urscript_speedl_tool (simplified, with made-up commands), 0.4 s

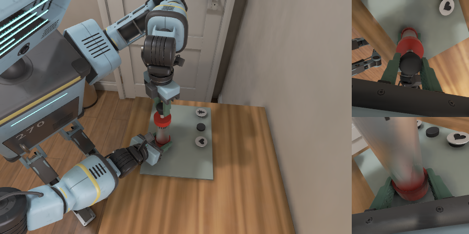R -23 703 463, 56 43 71, 79 0 -62, 58. L -23 521 463, 1 100 -2, 63 -2 -78, 35. Base. Camera 733, 3 77 63, 100 -4 0

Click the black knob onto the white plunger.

right: speedl(in_tool([0.000, 0.000, 0.000, 0.00, 0.00, 0.00]), a=5)
right: rq_move(151)
left: speedl(in_tool([0.001, 0.001, -0.003, 0.00, 0.00, 0.00]), a=5)
left: rq_move(208)
set_base([0.000, 0.000, 0.000])
